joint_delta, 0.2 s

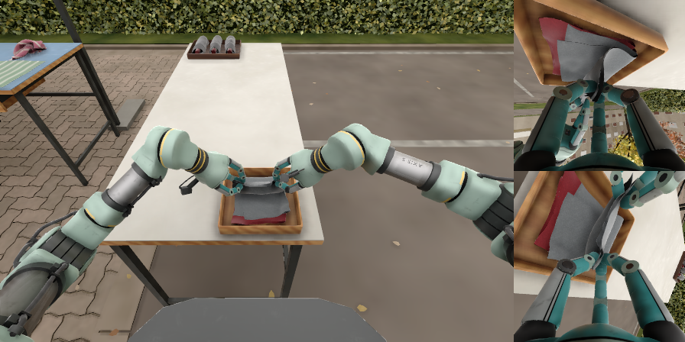R joints 67 38 -74 103 -128 66 -142, 564 -63 928, 34 54 -77, 92 0 40, 0, tips 0 -8 148, 6 6 148, -5 6 148. L joints 47 27 -43 103 -149 95 77, 561 52 926, 32 -54 -78, 64 73 -23, 0, tips 0 5 148, 11 -6 146, -5 -4 148. Torso joints 386. Base. Head 0 45. Camera 108 0 1423, 70 0 -71, 0 -100 0

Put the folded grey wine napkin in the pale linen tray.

R484505491525461495529510t500518490i482487486m518486486 L478505493527472494516509t500484491i482510489m521512485 B500500500 E500500
